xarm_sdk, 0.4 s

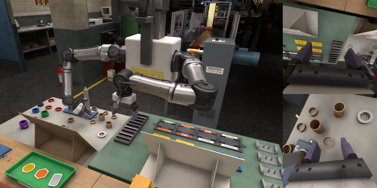R 155 -439 85, -37 61 -70, 86 52 0, 60. L 446 43 388, 0 0 -100, 0 -100 0, 94. Base. Camera 1111 426 865, -82 -37 -44, -42 91 2
right.set_servo_cartesian([155.4, -439.4, 84.9, -179.8, -45.8, 120.9])
right.set_gripper_position(539)
left.set_servo_cartesian([445.9, 43.5, 387.6, 179.8, 0.0, 0.0])
left.set_gripper_position(850)
base.move(0.0, 0.0, 0.0)

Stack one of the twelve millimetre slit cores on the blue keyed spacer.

right.set_servo_cartesian([127.9, -424.3, 56.2, -179.8, -44.9, 116.3])
right.set_gripper_position(534)
left.set_servo_cartesian([446.4, 43.9, 387.9, 179.9, 0.0, 0.0])
base.move(0.2, 0.0, 0.0)
